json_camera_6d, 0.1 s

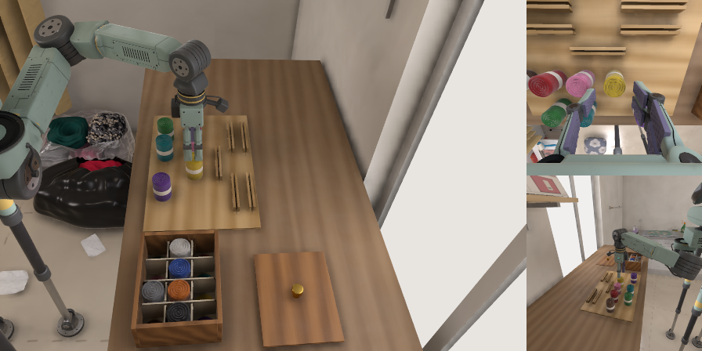R -177 -76 1126, -9 69 72, 11 72 -68, 60. Base. Camera 887, 8 -69 -72
{"arm": {"position": [-0.177, -0.076, 1.126], "rotation": [0.991, -0.017, 0.135, 0.106, 0.723, -0.683], "gripper": 0.060}, "base": [0.000, 0.000, 0.000]}

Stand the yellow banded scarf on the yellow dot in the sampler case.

{"arm": {"position": [-0.178, -0.074, 1.127], "rotation": [0.991, -0.019, 0.134, 0.106, 0.724, -0.682], "gripper": 0.060}, "base": [0.000, 0.000, 0.000]}
